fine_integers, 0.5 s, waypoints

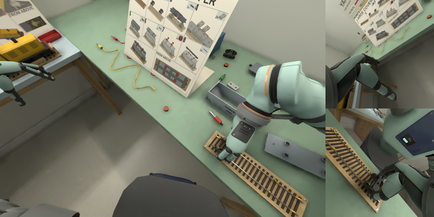R 325 -131 831, 0 -1 -100, -89 47 0, 41, tips 13 11 104, 17 64 105, 3 63 105. L 374 435 942, 0 0 -100, -97 25 0, 81, tips 13 10 103, 18 -89 104, 3 -90 105. Base. Camera 227 17 1199, 47 14 -87, 18 -98 -6
32528,-13123,83067,16192,-26803,123,4062,1282,1053,10431,1717,6428,10489,289,6323,10472,37395,43507,94179,19278,-24785,1,8060,1275,1032,10332,1779,-8902,10427,345,-8950,10525,0,0,0

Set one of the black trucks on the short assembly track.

32763,-13158,83232,16076,-26885,115,4522,1276,743,10452,1732,6747,10525,300,6616,10515,37402,43465,94196,19283,-24789,-14,8060,1275,1032,10332,1781,-8902,10427,345,-8950,10525,9,19,11
